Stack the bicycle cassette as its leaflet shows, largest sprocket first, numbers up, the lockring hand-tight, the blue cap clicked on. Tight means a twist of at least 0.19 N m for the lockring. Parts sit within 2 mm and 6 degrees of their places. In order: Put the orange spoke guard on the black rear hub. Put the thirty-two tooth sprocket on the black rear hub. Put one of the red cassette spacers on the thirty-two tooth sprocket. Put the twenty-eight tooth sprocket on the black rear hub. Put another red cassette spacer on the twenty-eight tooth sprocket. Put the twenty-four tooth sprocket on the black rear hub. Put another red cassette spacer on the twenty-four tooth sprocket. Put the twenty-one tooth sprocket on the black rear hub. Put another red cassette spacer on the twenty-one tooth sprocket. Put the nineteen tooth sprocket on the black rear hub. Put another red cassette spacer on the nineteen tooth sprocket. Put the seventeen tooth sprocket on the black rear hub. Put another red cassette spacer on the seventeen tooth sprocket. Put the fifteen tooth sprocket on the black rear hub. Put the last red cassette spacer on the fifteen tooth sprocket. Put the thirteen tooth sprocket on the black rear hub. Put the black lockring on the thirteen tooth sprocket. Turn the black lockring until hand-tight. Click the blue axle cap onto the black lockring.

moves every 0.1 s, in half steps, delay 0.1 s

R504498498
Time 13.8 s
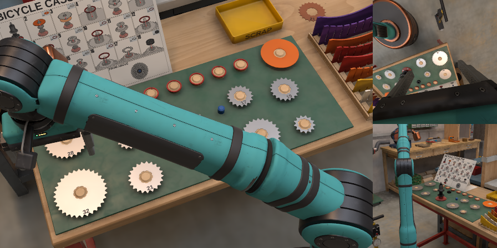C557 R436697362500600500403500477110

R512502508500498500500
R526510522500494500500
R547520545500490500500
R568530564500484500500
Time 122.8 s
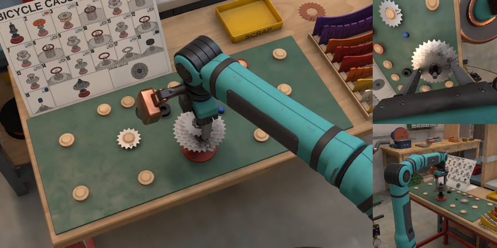C557 R500760420500600500536500407075

R501512498
R501506498
hold
hold
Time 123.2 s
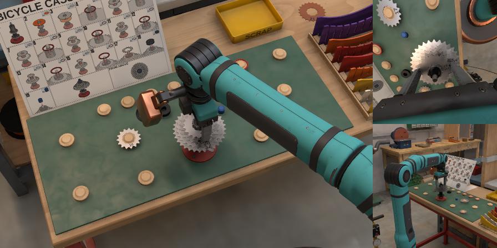C557 R500762420500600500536500407075

hold
R501498498500500500514
hold
hold
hold
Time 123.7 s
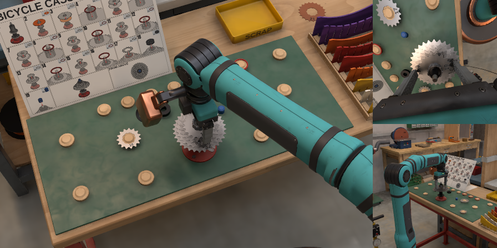C557 R500762420500600500536500407089

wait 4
R504498498
hold
hold
hold
R501474498
R501450503500500500497
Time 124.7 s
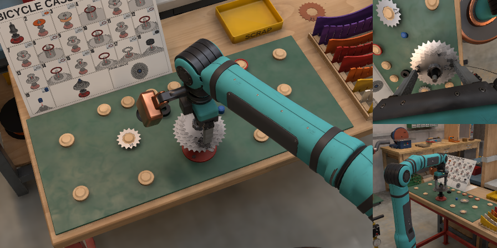C557 R500761420500600500536500407089

R501428520500496500507
R502426544500494500490
R503450579500490500500
R501482607500486500494
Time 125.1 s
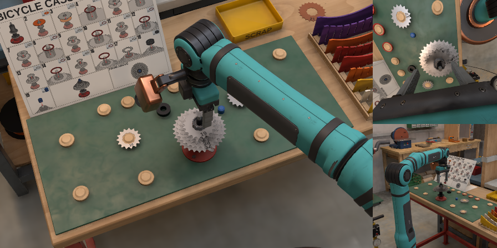C557 R500750425499600500538500408079

R502506624500484500500
R501514628501482498494
R502514626501482498500
R502516624501482498492
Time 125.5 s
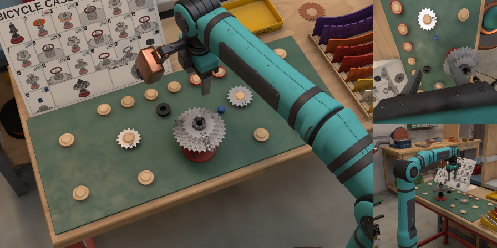C557 R499751450500600500549500413067

R502528619500482500500
R502544609502482501500
R502564588503486499500
R503580560
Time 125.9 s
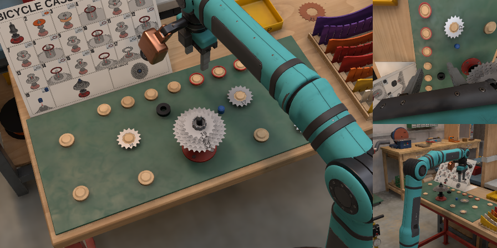C557 R499759470500600499558500418059

R502592533
R503596514
R502586504
R503570499
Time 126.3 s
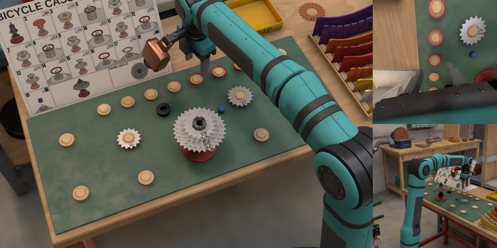C557 R499774475500600500559500419059

R501546498
R501530498
hold
hold
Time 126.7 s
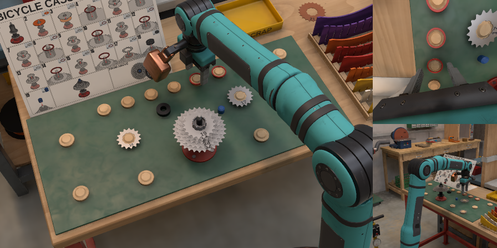C557 R499783475500600500559500419059

hold
R502508497
R503518499
R503520499
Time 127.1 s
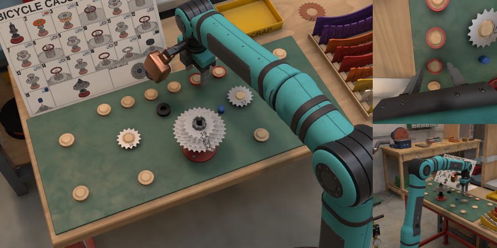C557 R499785475500600500559500419059

R503514499
hold
R501500498
hold
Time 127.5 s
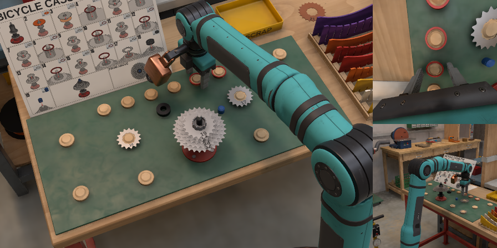C557 R499787475500600500559500419059

R501498498499500502460
R501498498499500502460
R501496498500500500460
R501496498500500500460
hold
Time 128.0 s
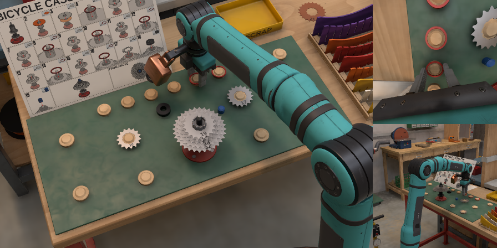C557 R499787475500600500559500419041

hold
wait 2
R503480499
R503458499
R501428498
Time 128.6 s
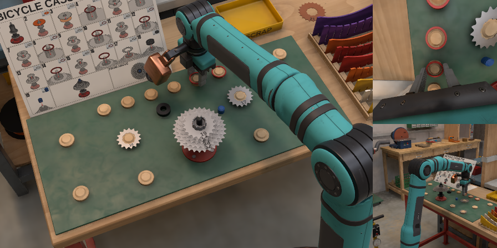C557 R499785475500600500559500419041

R502406497
R502386489
R503378478
R501382455
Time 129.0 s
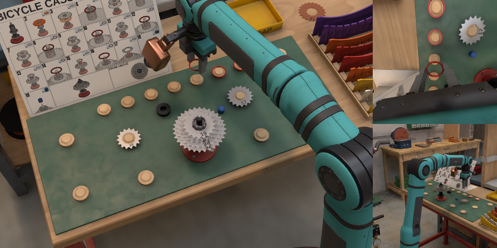C557 R499768474500600500559500419041

R501392433
R500414409
R502432393
R502458381
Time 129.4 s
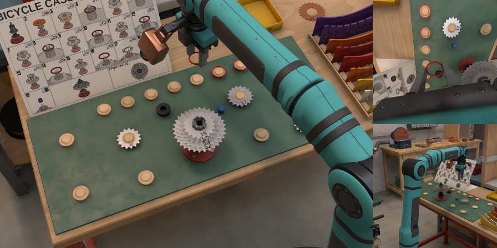C557 R499750462500600500559500419041

R502474374
R502486371
R502490371
R501496376
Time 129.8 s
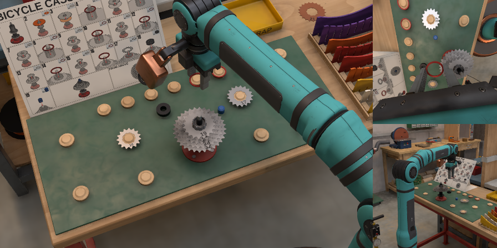C557 R500745436500600501559500419041

R502502389
R501522419
R502542453
R501556481
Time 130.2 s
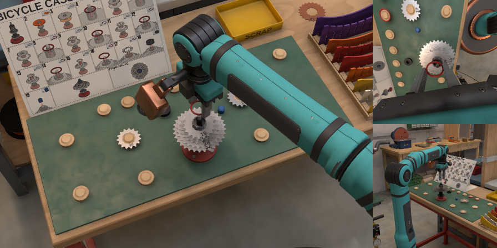C557 R500748421500600500559500419041

R502554494
R502536497
hold
hold
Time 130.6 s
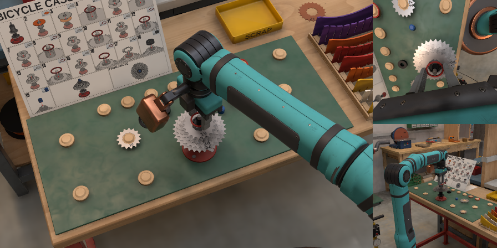C557 R500757420500600500559500419041

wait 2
R500502500
R500504500
R501506498
R503504499
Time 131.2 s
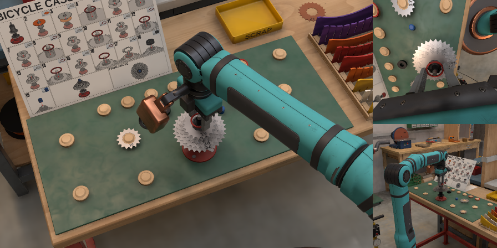C557 R500757420500600500559500419041

R503504499
R501504498
R501506498
R502508497
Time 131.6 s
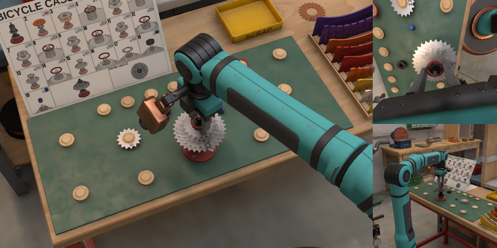C557 R500758420500600500559500419041

R502510497
R502510497
R501506498
hold
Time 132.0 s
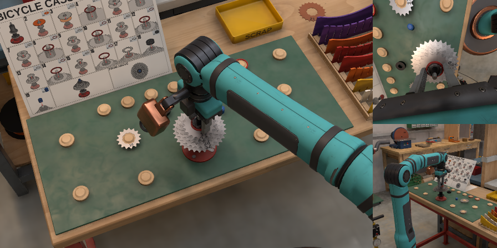C557 R500760420500600500559500419041

hold
R501498498500500500515
hold
hold
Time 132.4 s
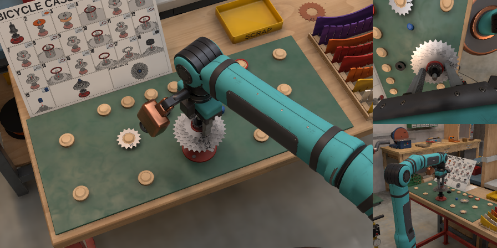C557 R500761420500600500559500419056

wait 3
R503474499
R504452501502500501503
R511434512502506501500
R523440527500512500509
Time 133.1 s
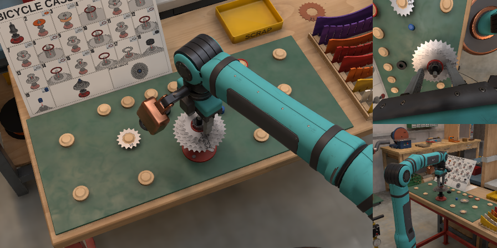C557 R500757420500600500559500419056

R544470553500524500500
R561506574500534500506
R573530589500542500500
R576538596501544498507
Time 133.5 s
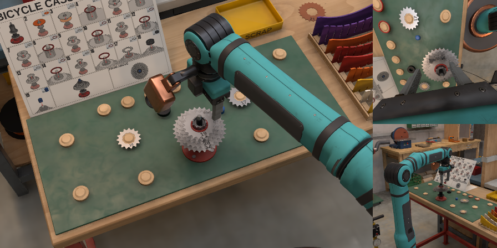C557 R506751428499600500548500412071

R576540596501546498500
R575542593501546498506
R569552584501544498500
R559562573501542498500
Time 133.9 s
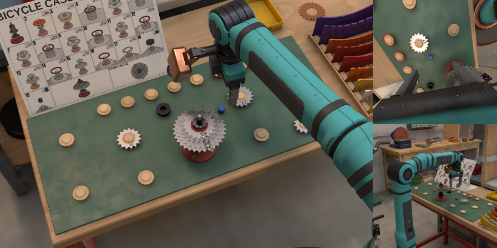C557 R519759446499600500521500402084

R544578556501528498500
R532586538
R520582521
R511570509
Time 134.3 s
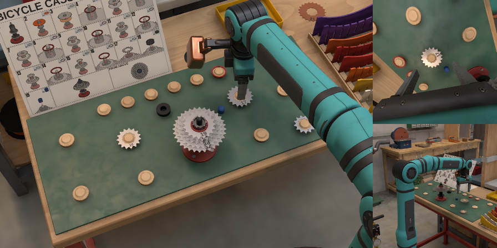C557 R528774458500600499501499400084

R505548503
R503532499
R501514498
hold
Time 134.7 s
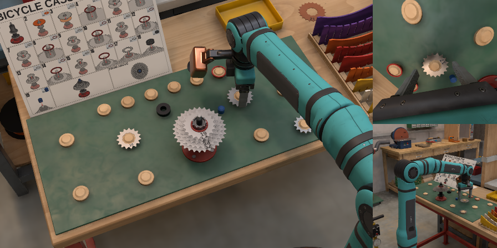C557 R529783459500600500502500400084

hold
hold
R501508498
R501518498
R501520498
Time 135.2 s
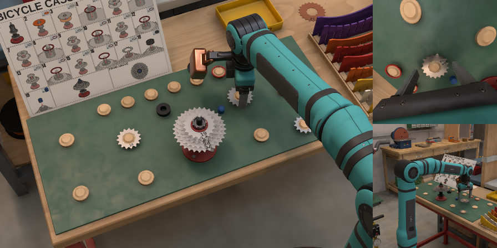C557 R529783459500600500502500400084

R501514498
hold
hold
hold
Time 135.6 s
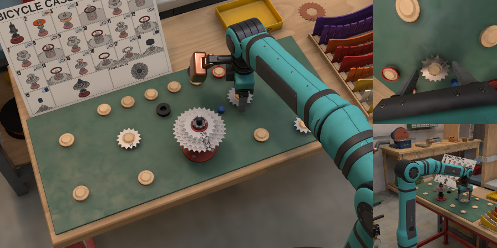C557 R529787459500600500502500400084

R501498498500500500460
R501498498500500500460
R501498498500500500460
R501498498502500501490
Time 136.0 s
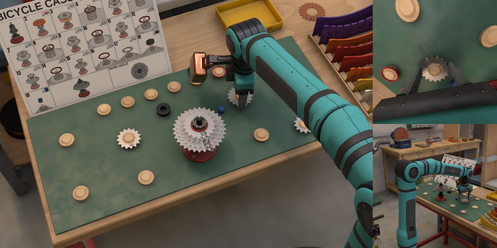C557 R529787459500600500502500400067

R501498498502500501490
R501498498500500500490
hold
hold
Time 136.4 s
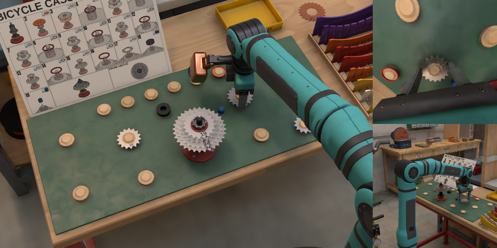C557 R529787459500600500502500400067

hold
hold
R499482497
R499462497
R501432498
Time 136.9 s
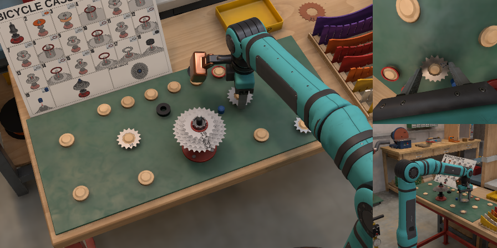C557 R529785459500600500502500400067

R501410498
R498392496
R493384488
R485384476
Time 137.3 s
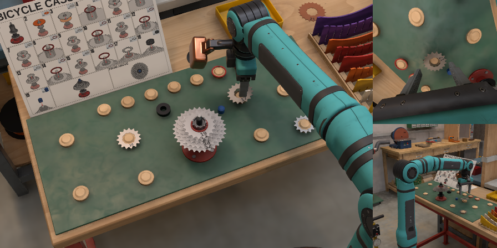C557 R529767458500600500502500400057

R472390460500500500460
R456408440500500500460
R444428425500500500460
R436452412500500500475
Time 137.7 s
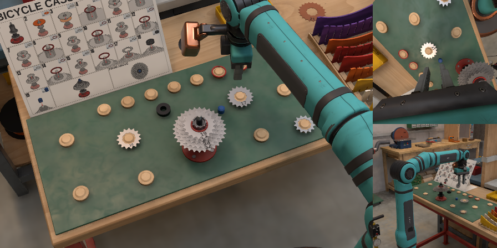C557 R523751451500600500502500400017

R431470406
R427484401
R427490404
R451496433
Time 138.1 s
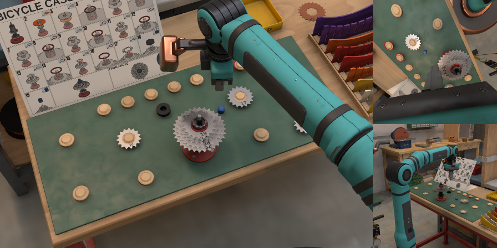C557 R511745434501600501502501400000

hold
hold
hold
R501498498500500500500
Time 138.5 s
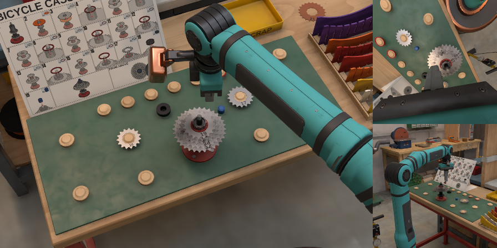C557 R506745428500600500502500400000

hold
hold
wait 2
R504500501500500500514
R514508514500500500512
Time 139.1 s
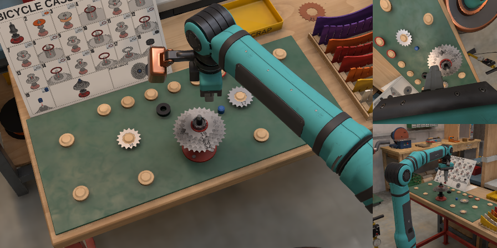C557 R506745428500600500502500400000

R530518534500502500535
R548532558
R563544575500504500540
R571552585500504500540
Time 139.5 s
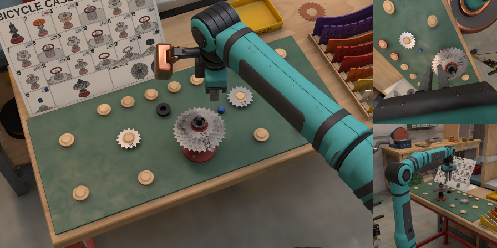C557 R510749434500600500501500400014

R574558588500504500540
R568566581500504500540
R559576573502504501536
R544586556
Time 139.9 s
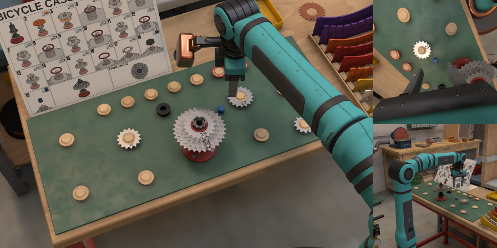C557 R522759449500600499499499400066

R532592538
R520584521501500498500
R511572509
R506550502
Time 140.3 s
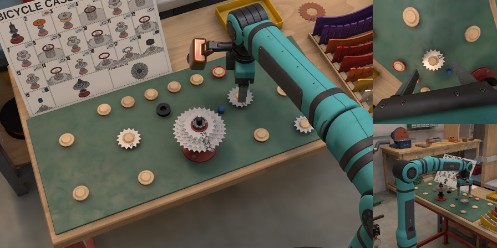C557 R529776458500600500497500400084

R503532499
R501514498
hold
hold
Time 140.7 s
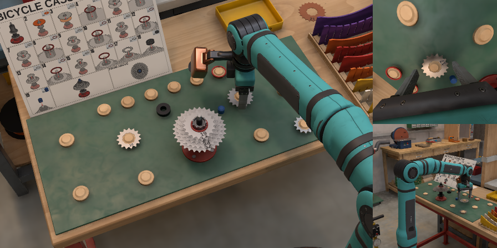C557 R529783458500600500497500400084

hold
R499508497
R499518497
R501520498
R501514498
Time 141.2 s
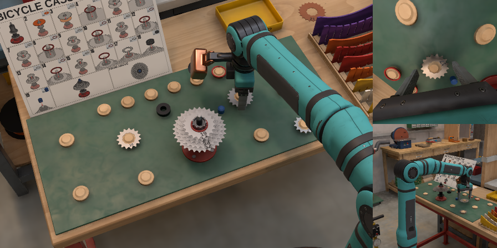C557 R529785458500600500497500400084

R501506498
hold
hold
R501498498502500501460
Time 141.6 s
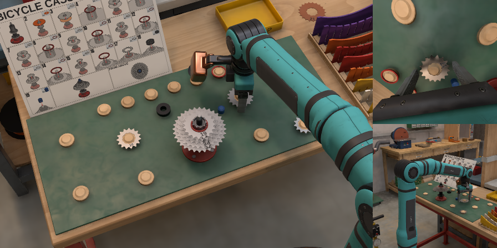C557 R529787458500600500497500400084

R501498498502500501460
R501498498500500500460
R501498498500500500490
R501498498500500500490
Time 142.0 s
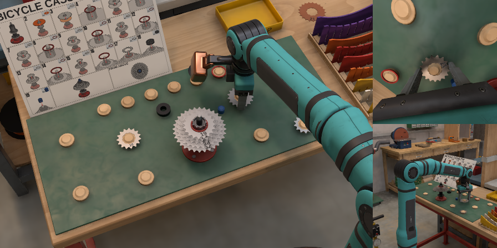C557 R529787458500600500497500400067

R501498498500500500490
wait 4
R501480498
R501460498
R501432498
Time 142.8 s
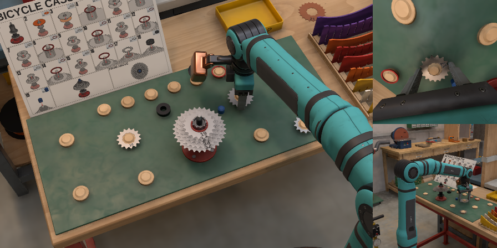C557 R529785458500600500497500400067

R499412497
R498394496
R493384488
R484384477
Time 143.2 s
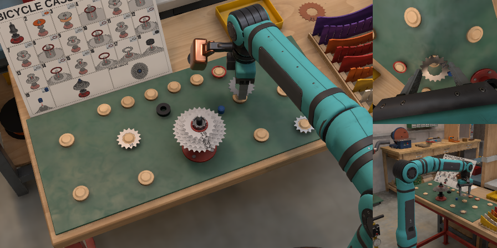C557 R529769458500600500497500400067

R471390461
R455408441500498500500
R444428425500496500500
R434452411
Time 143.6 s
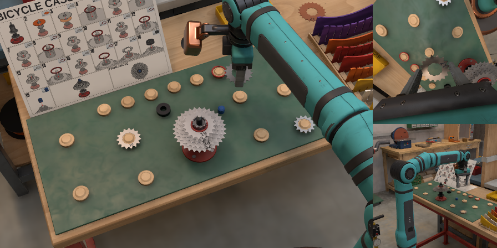C557 R524752452500600501498501400067

R429470405500496500500
R426484402
R427490404499496502500
R431498409
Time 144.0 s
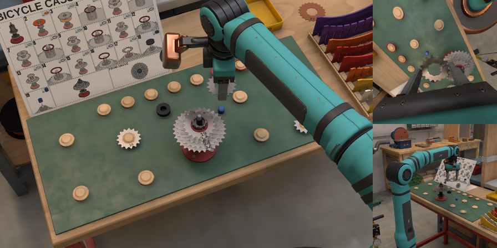C557 R512746436501600501500501400067

R441506420
R458526443
R476544467
R492556487
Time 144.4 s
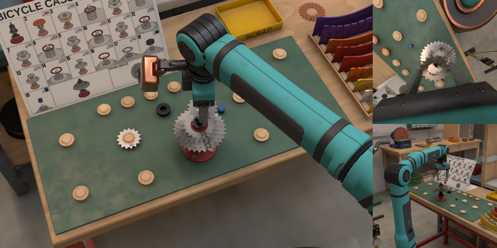C557 R501748421500600501501501400067

R499552494
R501534498
hold
R501502498
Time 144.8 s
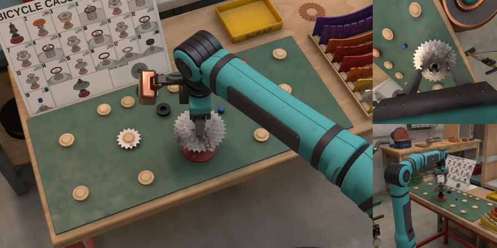C557 R500757420500600500501500400067

hold
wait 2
R503500499500498500500
R503504499
hold
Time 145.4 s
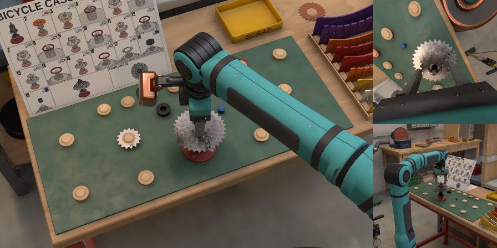C557 R500757420500600500502500400067

R501504498
hold
R502504497
R502504497
